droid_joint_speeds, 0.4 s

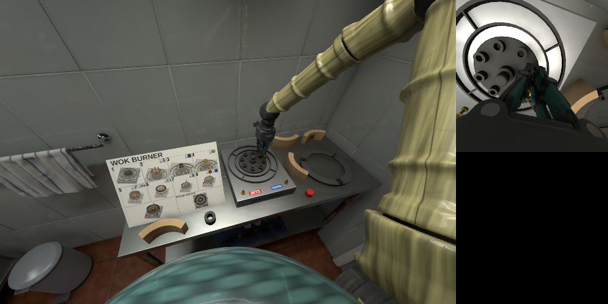R joints 140 23 11 111 -43 -38 24, 695 -285 122, 0 0 -100, 10 -100 0, 8. Torso joints 677. Base. Camera 132 -14 680, 72 -11 -69, -16 -99 0

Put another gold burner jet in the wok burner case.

[-0.01, 0.00, -0.01, 0.00, 0.00, 0.02, 0.00, 1.00, 0.000, 0.000, 0.000, 0.000]
